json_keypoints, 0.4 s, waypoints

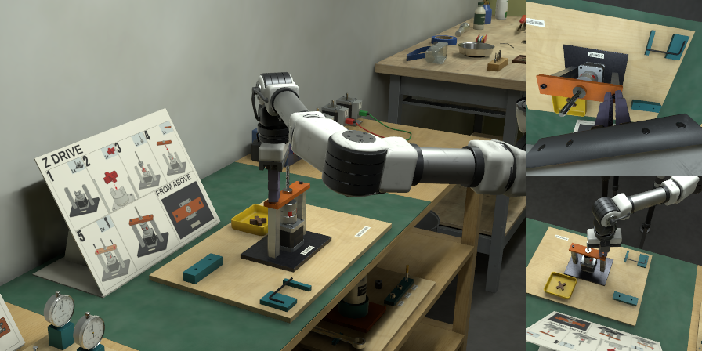R 764 29 164, 1 -1 -100, -37 93 -1, 6. Base. Camera 24 1317 761, 48 -81 -35, -86 -51 0
{"arm": {"points": [762.2, 30.0, 283.7, 768.4, 16.5, 163.9, 758.7, 40.8, 163.5]}, "base": [0.0, 0.0, 0.000]}

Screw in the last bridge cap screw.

{"arm": {"points": [762.5, 29.6, 282.7, 758.7, 11.3, 162.8, 768.5, 46.1, 162.6]}, "base": [-0.1, 0.0, 0.000]}
